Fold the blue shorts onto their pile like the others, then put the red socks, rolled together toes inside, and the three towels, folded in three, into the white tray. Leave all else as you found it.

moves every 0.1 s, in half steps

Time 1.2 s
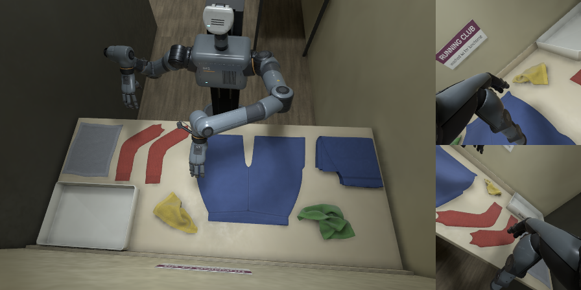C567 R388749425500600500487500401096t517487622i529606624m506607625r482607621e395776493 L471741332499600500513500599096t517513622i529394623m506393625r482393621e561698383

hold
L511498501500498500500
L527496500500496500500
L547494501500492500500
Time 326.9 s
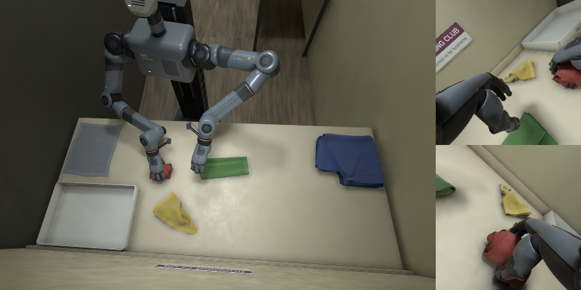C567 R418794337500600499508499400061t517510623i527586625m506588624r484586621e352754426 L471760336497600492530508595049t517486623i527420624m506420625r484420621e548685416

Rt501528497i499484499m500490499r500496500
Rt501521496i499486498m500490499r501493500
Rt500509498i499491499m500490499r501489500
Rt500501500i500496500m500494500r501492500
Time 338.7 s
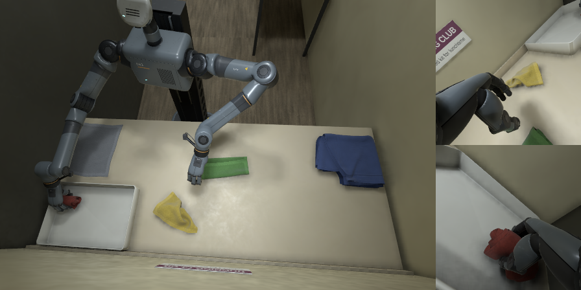C567 R302790298500600496496496400027t517526624i526569625m506569625r486564621e329733408 L468760323497600492530508595049t517486623i527420624m506420625r484420621e545685403

R501508501
R501508501
R500510500
R500508500
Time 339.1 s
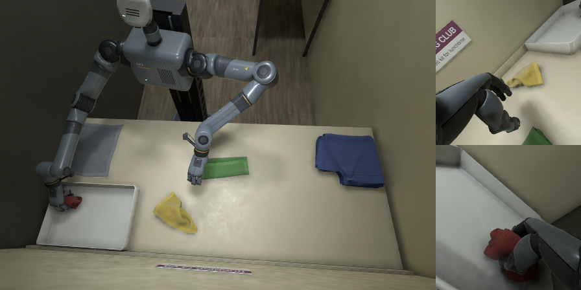C567 R302792298500600496496496400027t517526624i526569625m506569625r486564621e329733408 L468760323497600492530508595049t517486623i527420624m506420625r484420621e545685403

R500506500
hold
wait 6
Rt499498500i500502500m500502500r500504500
Rt499494500i500505500m500505500r499509500
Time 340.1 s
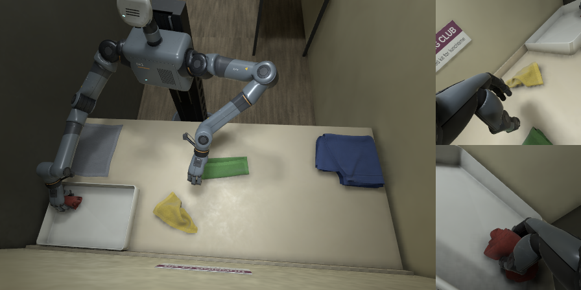C567 R302793298500600496496496400028t517525624i526569625m506570625r486565621e330733408 L468760323497600492530508595049t517486623i527420624m506420625r484420621e545685403

Rt500492500i501506500m500506500r499510500
Rt500493500r499508500
Rt500497500
Ri500501500
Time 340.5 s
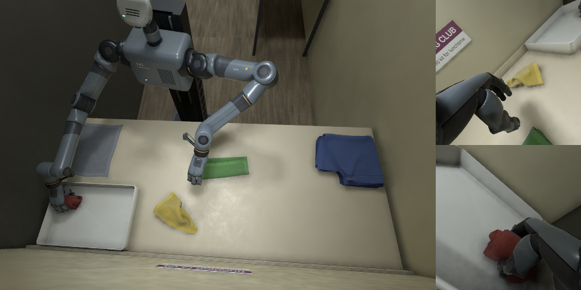C567 R302793298500600496496496400042t517517624i526576625m506576625r485576621e330733408 L468760323497600492530508595049t517486623i527420624m506420625r484420621e545685403

hold
Rt500497500i500503500m500503500r500503500
hold
Rt500498500
hold
Rt500497500i500503500m500503500r500503500
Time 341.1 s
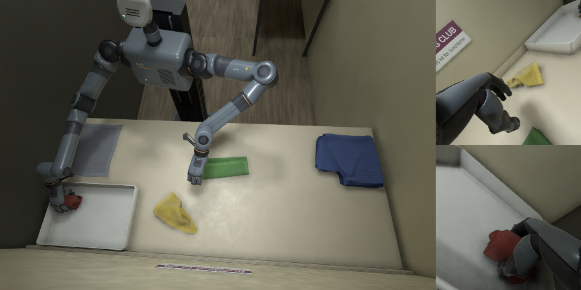C567 R302793298500600496496496400047t517515624i526578625m506579625r485579621e330733408 L468760323497600492530508595049t517486623i527420624m506420625r484420621e545685403

hold
hold
Ri500501500
Rt500497500i500504500m500504500r500504500
Rt500497500
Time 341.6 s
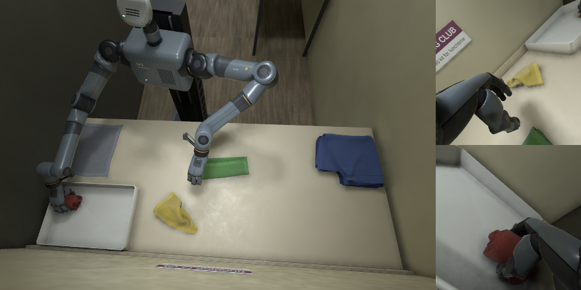C567 R302793298500600496496496400054t517512624i527582625m506582625r484582621e330733408 L468760323497600492530508595049t517486623i527420624m506420625r484420621e545685403

Rt500497500
hold
Rt500496500i500503500m500503500r500503500
hold
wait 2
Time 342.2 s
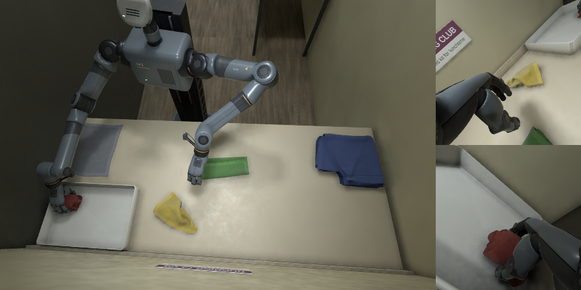C567 R302793298500600496496496400064t516506624i527587625m506587625r484587621e330733408 L468760323497600492530508595049t517486623i527420624m506420625r484420621e545685403

Rt500497500i500503500m500503500r500503500
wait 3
Rt500496500i500503500m500503500r500503500
hold
Ri500503500
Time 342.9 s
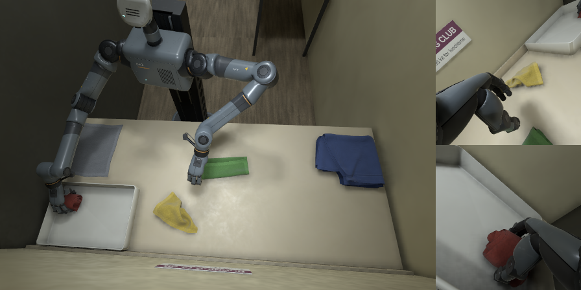C567 R302793298500600496496496400076t516500624i528592625m506592625r483593622e330733408 L468760323497600492530508595049t517486623i527420624m506420625r484420621e545685403

hold
Rt501497500i500503500m500504500r500504499
Ri500503500
Rt500498500
Rr500501500
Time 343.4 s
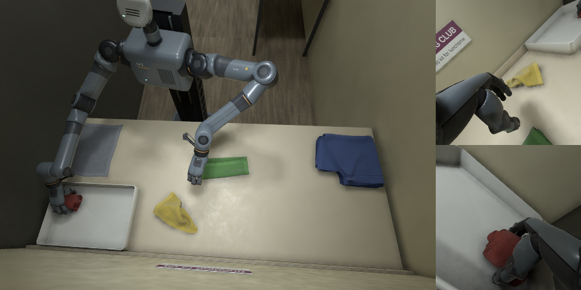C567 R302793298500600496496496400083t517497624i528596625m506596625r483596621e330733408 L468760323497600492530508595049t517486623i527420624m506420625r484420621e545685403

Rt500497500i500503500m500503500r500503500
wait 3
Rt500497500i500503500m500503500r500503500
hold
hold
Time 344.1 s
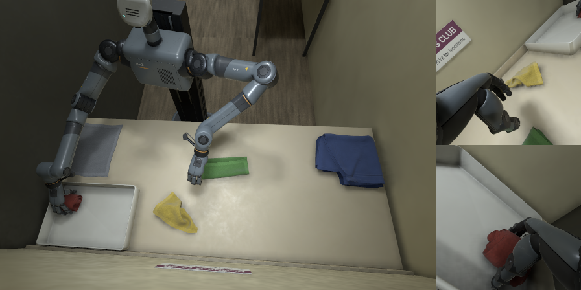C567 R302793298500600496496496400094t517491623i529602625m506602625r482602621e330733408 L468760323497600492530508595049t517486623i527420624m506420625r484420621e545685403

hold
Rt500497499i500503499m500504499r500503500
hold
hold
Rm500501500
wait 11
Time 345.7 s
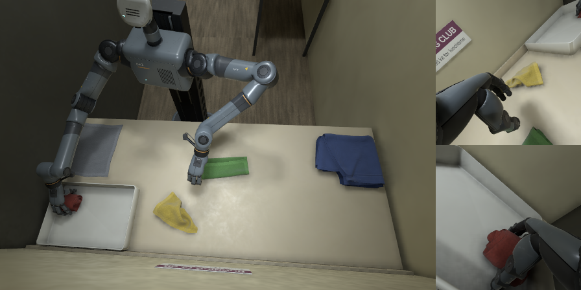C567 R302793298500600496496496400096t517489622i529605624m506605624r482604621e330733408 L468760323497600492530508595049t517486623i527420624m506420625r484420621e545685403

R500488500
R501474501501500499500
R501460501
R500450500t500501500i500499500m500499500
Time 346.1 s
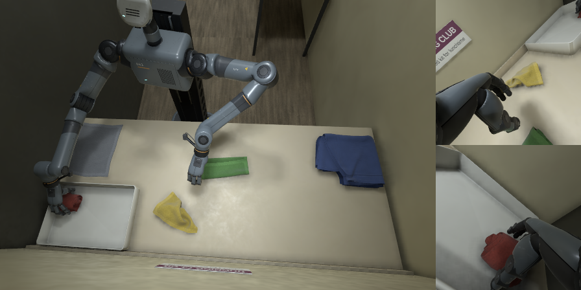C567 R303789298500600497496497400096t517489622i529605624m506605624r482604621e328732409 L468760323497600492530508595049t517486623i527420624m506420625r484420621e545685403

R499446501
R503446503t500502501i500498501m500497500r500498500e480484510
R512448511500502500500e472490520
R523454517501504499500t500503501i500497500m500497500r500497500
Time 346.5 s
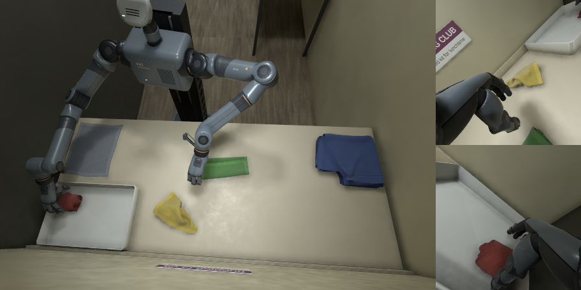C567 R304776298500600496495496400096t517490623i529603624m506603624r482603621e323730412 L468760323497600492530508595049t517486623i527420624m506420625r484420621e545685403

R530464524503504500500i500497500
R534468526500504500500t500504500i500498500m500497500r500497500
R540478529500506500500t500504501r500497500
R542486529501508499500t500509501i500495501m500497500r500496500
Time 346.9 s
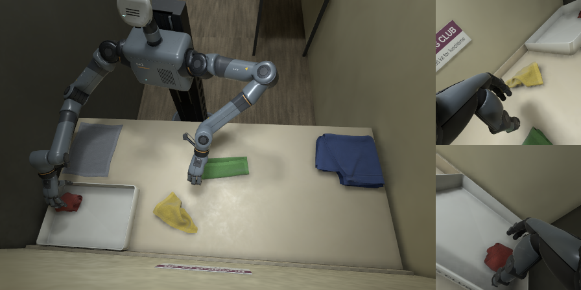C567 R311769304499600497491497400089t517495624i528600625m506600624r483600621e319732419 L468760323497600492530508595049t517486623i527420624m506420625r484420621e545685403

R544492531501510499500t500501500i500499500m500499500
R542494532500510500500t500508501i500495501m500497501r500497500
R544494533500510500500t500498499i500500499m500497500
R545494532501508499500t500501500i500499500m500498500r500497500
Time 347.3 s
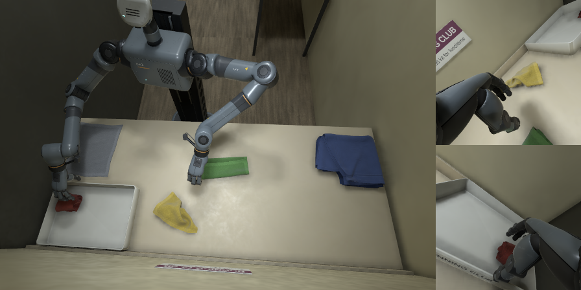C567 R319768310499600496484496401080t517501625i528596625m506598625r483596621e317736425 L468760323497600492530508595049t517486623i527420624m506420625r484420621e545685403

R545496532501508499500t500513501i500493501m500495500
R545498532501510499500t500502500i500496500r500497500
R545500532500510500500t500504500i500497500m500498500
R544498531500508500500t500511499i500494500m500496500r500497500
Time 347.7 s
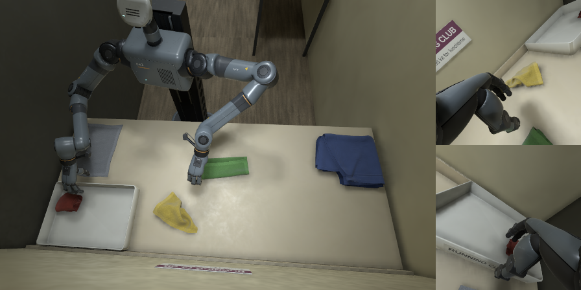C567 R329767316500600497477497403070t517506625i528591625m506593625r483593621e317739430 L468760323497600492530508595049t517486623i527420624m506420625r484420621e545685403

R544500533501508499500t500498499i500499499m500498500
R542500532501508499500t500501500i500498500m500497500r500498500
R536500525t500492499i500502499m500499500
R523498517501504501500i500501500
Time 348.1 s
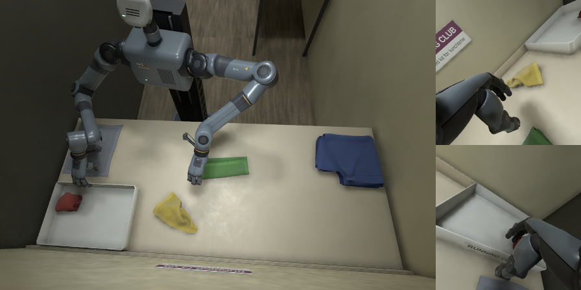C567 R340767324500600497471497404066t517507624i527589625m506590625r483591621e318742432 L468760323497600492530508595049t517486623i527420624m506420625r484420621e545685403

R512500511
hold
hold
hold
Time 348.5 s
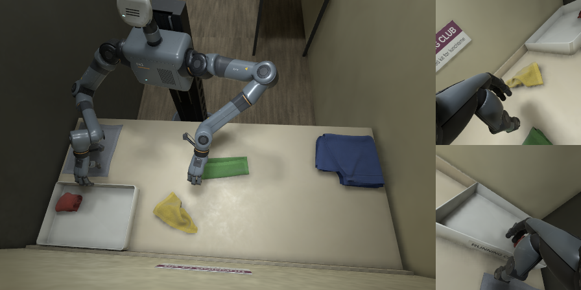C567 R341767325499600497470497405070t517503623i527590625m506590625r483590621e318743433 L468760323497600492530508595049t517486623i527420624m506420625r484420621e545685403

B497500501
B486500503
B471500507
B457500511
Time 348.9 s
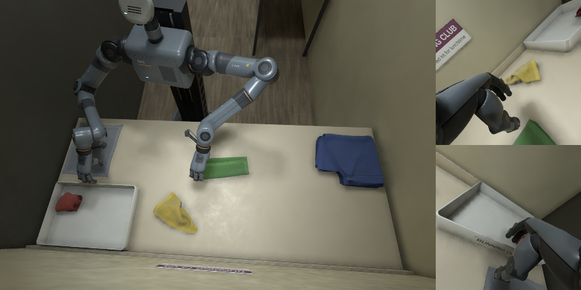C567 R344768331499600498471498404070t517503623i527590625m506590625r483590621e320743438 L471761330498600493529507596049t517486623i527420624m506420625r484420621e547685409

B448499514
B443499514
B443499513
B448499510
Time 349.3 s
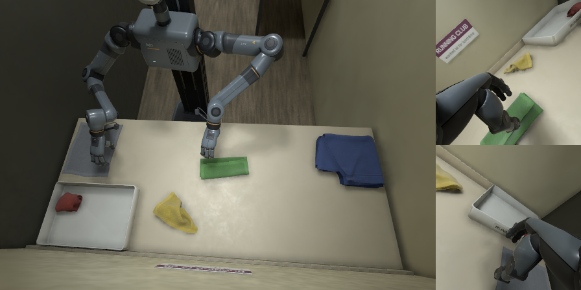C567 R356766353499600497475497403070t517503623i527590625m506590625r483590621e326743456 L483760357498600492524508597049t517486623i527420624m506420625r484420621e554685438

B457500509
B469500506
B484500504
hold
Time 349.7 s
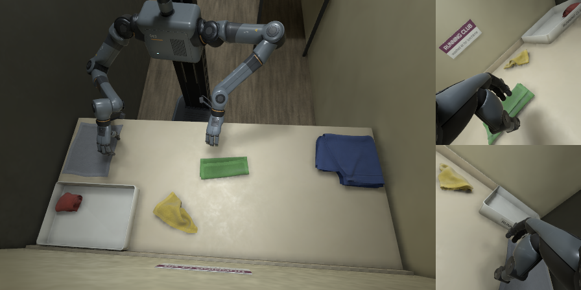C567 R361766363499600496477496403070t517503623i527590625m506590625r483590621e330743468 L487760370498600491523509597049t517486623i527420624m506420625r484420621e558685454

R499506490501500499500
hold
hold
hold
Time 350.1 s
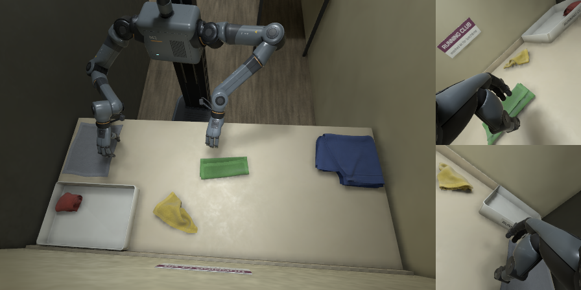C567 R360767362500600497477497403070t517503623i527590625m506590625r483590621e330743467 L487760369498600492523508597049t517486623i527420624m506420625r484420621e558685454

hold
hold
R497502497m500501500
R487500504t500499500i500501500m500502500r500501500
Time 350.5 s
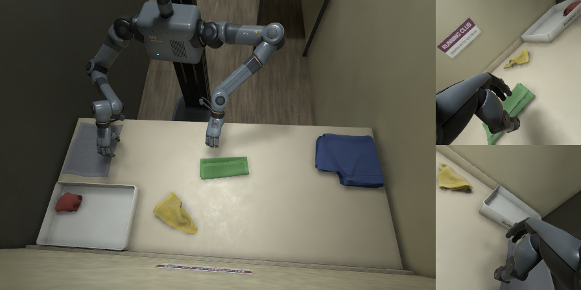C567 R360767361500600497477497403070t517503623i527590625m506590625r483590621e330743467 L487760369498600492523508597049t517486623i527420624m506420625r484420621e558685454

R471500510500498500500t500498500i500503500m500503500r500502500
R454504515500496500500t500496500i500504500m500504500r500504500
R442510517500494500500t500498500i500502500m500502500r500502500
R438514518501494501500t500495500i500505500m500505500r500505500
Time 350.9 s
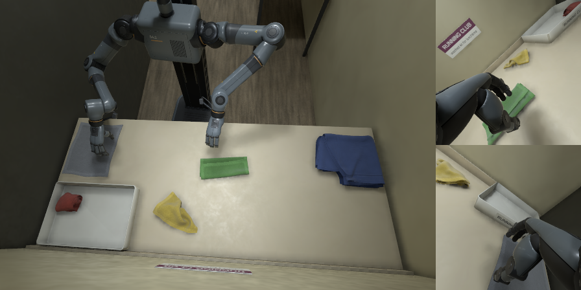C567 R349768365500600497480497402077t517500623i528593625m506594625r483594621e326741473 L487760369498600492523508597049t517486623i527420624m506420625r484420621e558685454

R440520517503494500500t500497500i500502500m500502500r500502500
R442526517501494499500t500493500i501506500m500506500r499507500
R444530515500494500500t500497500i500502500m500502500r500503500
R448536514501494501500t500494499i501506499m500507500r499507500
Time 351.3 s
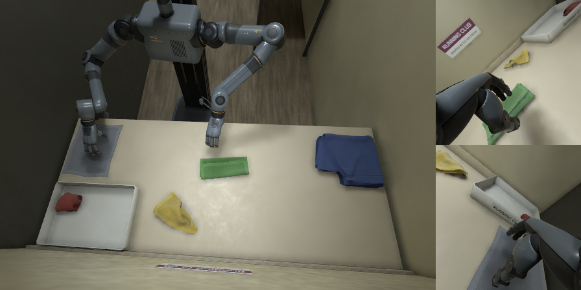C567 R337774369500600498485498401088t516494623i528599625m506599625r483599621e322740481 L487760369498600492523508597049t517486623i527420624m506420625r484420621e558685454

R453544513503494500500t501495499i501505499m500506500r500506500
R460552512
R470554508500498500500
R483546505
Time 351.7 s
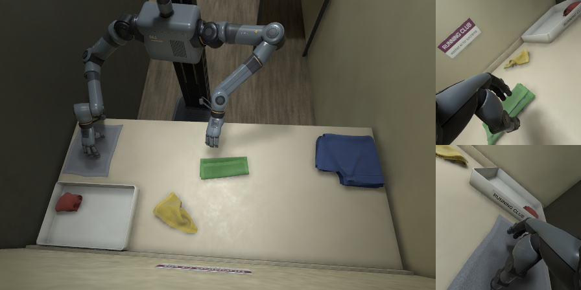C567 R329785371500600500488500401096t517489622i529604624m506604625r482605621e322741485 L487760369498600492523508597049t517486623i527420624m506420625r484420621e558685454

R490534504
R496520501
hold
hold
hold
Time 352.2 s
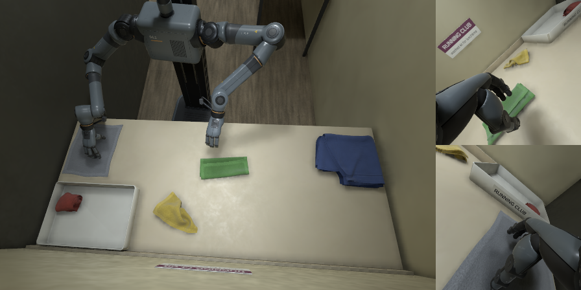C567 R328789371500600500487500401096t517489622i529604624m506604625r482605621e323742486 L487760369498600492523508597049t517486623i527420624m506420625r484420621e558685454

hold
hold
R500506500
R500514500
R499520501
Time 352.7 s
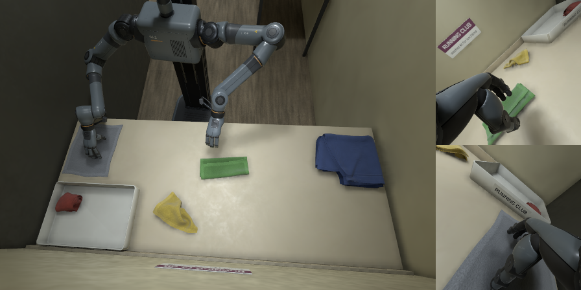C567 R328790371500600500487500401096t517489622i529604624m506604625r482605621e323743486 L487760369498600492523508597049t517486623i527420624m506420625r484420621e558685454

R499518501
R500512500
R500506500
R500502500
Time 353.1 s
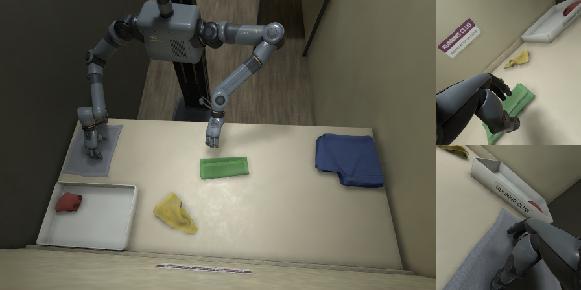C567 R328793371500600500487500401096t517489622i529604624m506604625r482605621e324744486 L487760369498600492523508597049t517486623i527420624m506420625r484420621e558685454

R500504500
R500504500
R500504500
R500504500
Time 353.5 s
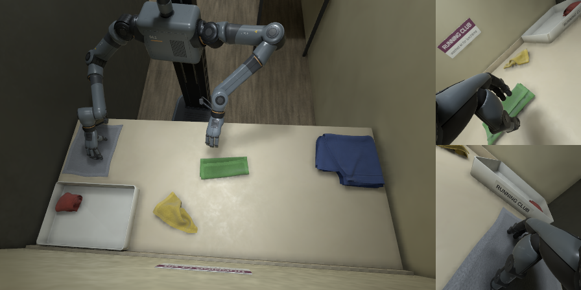C567 R328794371500600500487500401096t517489622i529604624m506604625r482605621e324744486 L487760369498600492523508597049t517486623i527420624m506420625r484420621e558685454

R500504500
R500504500
R501506501
R501506501m500501500
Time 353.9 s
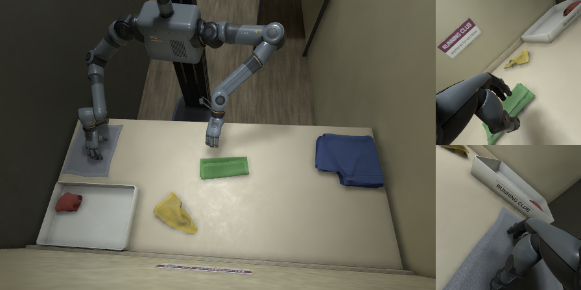C567 R328795371500600499487499401096t517489622i529604624m506605625r482605621e324744486 L487760369498600492523508597049t517486623i527420624m506420625r484420621e558685454

R500506500
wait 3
R500506500500500500500t499500500
hold
hold
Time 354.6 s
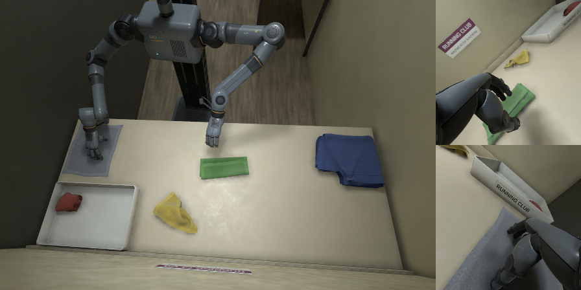C567 R328795371499600499487498401096t517488622i529604624m506605625r482605621e324744486 L487760369498600492523508597049t517486623i527420624m506420625r484420621e558685454

hold
Rt500501500
R500506503
hold
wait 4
